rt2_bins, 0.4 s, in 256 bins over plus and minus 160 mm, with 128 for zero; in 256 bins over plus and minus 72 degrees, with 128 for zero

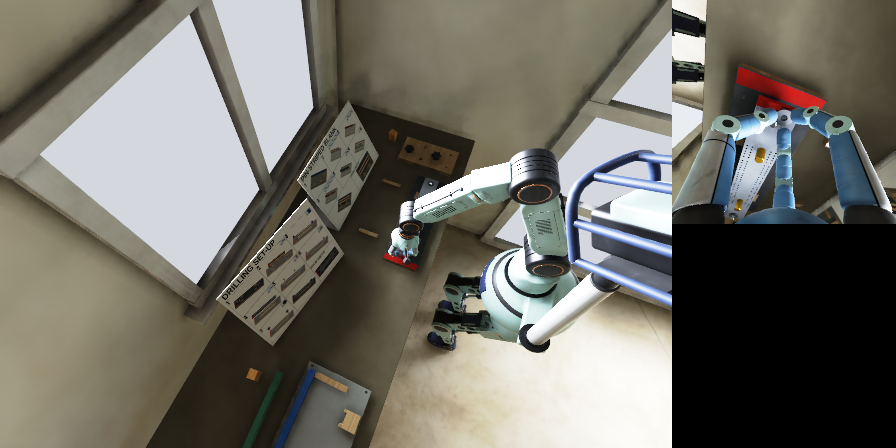R 378 93 64, -1 0 -100, 99 -13 -1, 19, tips 0 -18 147, 15 9 146, -15 8 146. Base. Camera 343 646 1238, 23 -42 -88, -90 -43 -3

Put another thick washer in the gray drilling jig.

0 129 129 128 128 128 128 221 128 128 128 128 128 128 128 128 128 128 128 128
